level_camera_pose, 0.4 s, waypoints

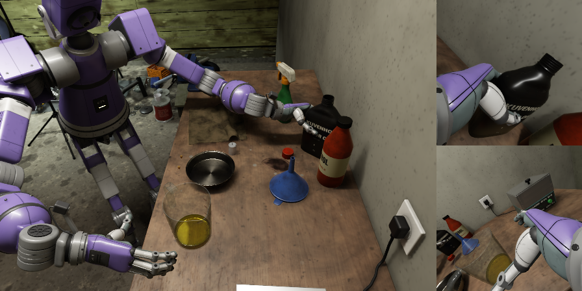R -184 573 372, 59 45 67, 75 0 -66, 96, tips 16 -32 111, 21 125 112, 4 125 113, -13 126 109. L 299 600 773, 65 37 -66, -71 1 -70, 51, tips 15 -11 124, 21 -77 126, 4 -77 125, -13 -77 121. Camera 706, -4 65 76, 100 6 0
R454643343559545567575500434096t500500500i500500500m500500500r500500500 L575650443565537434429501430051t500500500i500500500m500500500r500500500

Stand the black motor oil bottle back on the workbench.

L575650443565538434429500430055t500503500i500497500m500497500r500498500
